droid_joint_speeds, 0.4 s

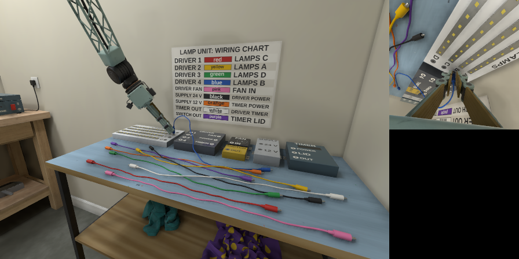R joints 2 50 100 -76 32 125, 932 -203 903, 30 -52 -80, 86 51 -2, 12. Torso joints 145. Camera 185 -648 1155, 89 36 -29, 38 -92 0

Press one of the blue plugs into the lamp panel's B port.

[-0.01, 0.01, -0.03, 0.11, 0.07, -0.02, 1.00, 0.000]
